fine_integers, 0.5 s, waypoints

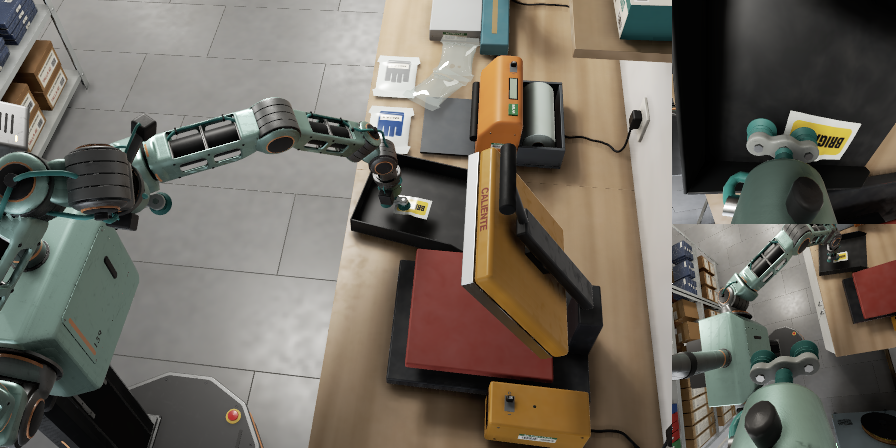R 325 -16 730, -11 49 -87, 99 3 -11, 40. L 635 538 37, 19 0 -98, 97 -18 19, 0. Camera 735 -581 1518, -14 57 -81, 99 15 -6
32494,-1588,73043,-18919,-18873,-3773,4000,63521,53769,3722,23148,19243,2210,0

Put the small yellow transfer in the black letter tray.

32506,-1720,73047,-18912,-18869,-3775,4000,64105,54034,522,23709,19484,687,0
